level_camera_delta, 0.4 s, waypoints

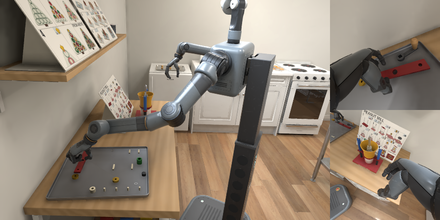R 78 467 1708, 21 94 -27, -98 21 -4, 40, tips 17 18 124, 26 75 125, 6 75 124, -15 75 121. L -396 711 980, -1 99 13, 96 -3 29, 23, tips 17 -19 107, 26 -74 109, 6 -43 75, -13 -40 66. Base. Camera 739, 1 40 92, 100 -3 0

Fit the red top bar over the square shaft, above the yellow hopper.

R500500500500500500499t500500500i500500500m500500500r500500500 L500516520500500500499t500500500i500500500m500500500r500500500 B500500500
